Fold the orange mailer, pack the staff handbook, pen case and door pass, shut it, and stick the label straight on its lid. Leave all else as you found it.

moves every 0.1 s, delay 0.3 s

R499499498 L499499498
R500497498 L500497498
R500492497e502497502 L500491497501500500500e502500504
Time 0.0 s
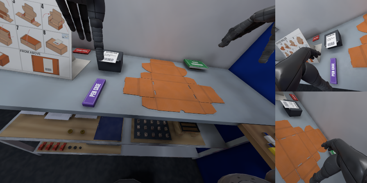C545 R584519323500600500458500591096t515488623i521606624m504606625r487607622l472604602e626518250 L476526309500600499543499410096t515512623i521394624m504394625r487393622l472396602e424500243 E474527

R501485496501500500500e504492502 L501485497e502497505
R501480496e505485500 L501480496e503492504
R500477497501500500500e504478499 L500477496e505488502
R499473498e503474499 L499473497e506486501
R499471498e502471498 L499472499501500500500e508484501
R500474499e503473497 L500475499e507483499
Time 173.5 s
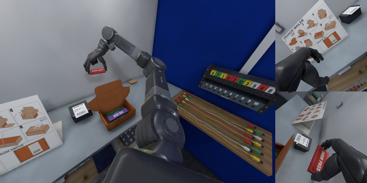C538 R436565387492599514410498457087t514497624i524599625m506600625r490543556l478542551e521550361 L386612242490598514558517420052t515487624i524420625m506420625r490460566l479461560e403565136 E429536

B489478458
B485471444
B482467435
R504499501 B481465430
B480464428
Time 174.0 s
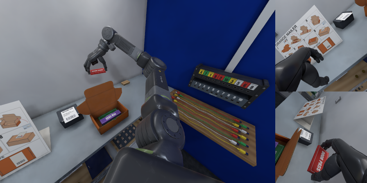C537 R437565388493599514410500457087t514497624i524599625m506600625r490543556l478542551e524550362 L388613243490598514558517420052t515487624i524420625m506420625r490460566l479461560e406565137 E429536

B481465430
B483469436
B486474446
B489479458
B493486473
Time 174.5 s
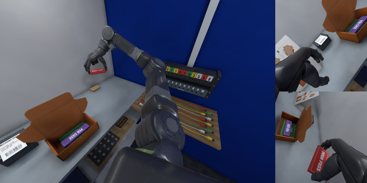C538 R437565387492599514410499457087t514497624i524599625m506600625r490543556l478542551e526550361 L387612242490599514558517420052t515487624i524420625m506420625r490460566l479461560e404565139 E429536

B497494488
hold
hold
hold
hold
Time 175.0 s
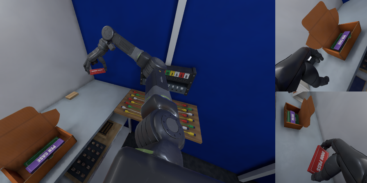C538 R436565386492599514410498457087t514497624i524599625m506600625r490543556l478542551e521550360 L387612241490598514558517420052t515487624i524420625m506420625r490460566l479461560e404565134 E429536

hold
hold
hold
hold
hold
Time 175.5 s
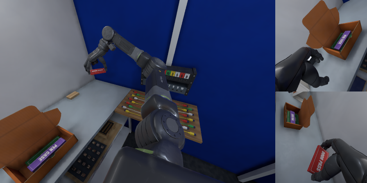C537 R437566387492599514410499457087t514497624i524599625m506600625r490543556l478542551e522550361 L387612242490599514558517420052t515487624i524420625m506420625r490460566l479461560e404565136 E429536

hold
E507500
E527503
E557507
E590511
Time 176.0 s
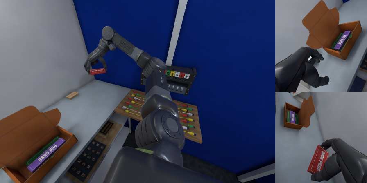C537 R437565387492599514410499457087t514497624i524599625m506600625r490543556l478542551e522550361 L387612242490598514558517420052t515487624i524420625m506420625r490460566l479461560e405565136 E429536

E619515
E641518
E651519
Rt502519501 E650519
E639517
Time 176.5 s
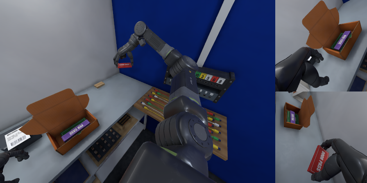C541 R503564399498599516400499495087t514497624i524599625m506600625r490543556l478542551e572549342 L402611284496598517523517404052t515487624i524420625m506420625r490460566l479461560e377564180 E452539

E617515
E586511
E550506
hold
hold
